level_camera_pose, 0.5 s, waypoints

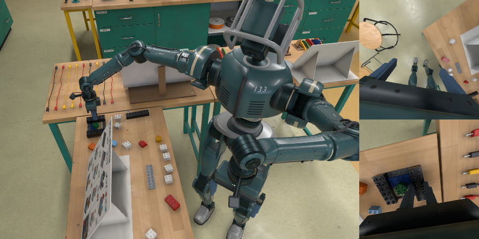R -441 998 1066, 0 100 0, -23 1 97, 25. L 153 673 384, 0 100 0, -84 0 55, 110. Base. Camera 1044, 1 69 72, 100 -1 0
R390749516500600500477501597025 L538668346500600500416500555110 B500500500

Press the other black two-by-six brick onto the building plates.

R390751516500600501477499597000
